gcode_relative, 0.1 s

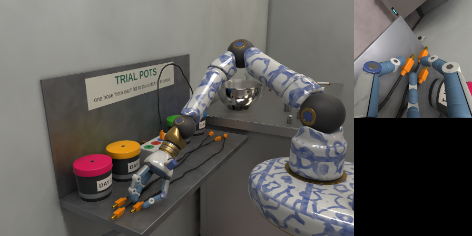R 471 286 29, 17 74 -64, 91 12 39, 32, tips 0 -24 146, 21 12 147, -21 12 147. Base. Camera 1 855 484, 49 -82 -29, -86 -51 -2

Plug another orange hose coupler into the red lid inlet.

G91 G1 X0.3 Y-0.3 Z-1.7 A0.0 B-0.2 C0.3 S22.5
M100 (thumb) 0.0 4.6 0.0
M100 (index) -4.6 -2.7 0.0
M100 (middle) 4.1 -2.5 0.0
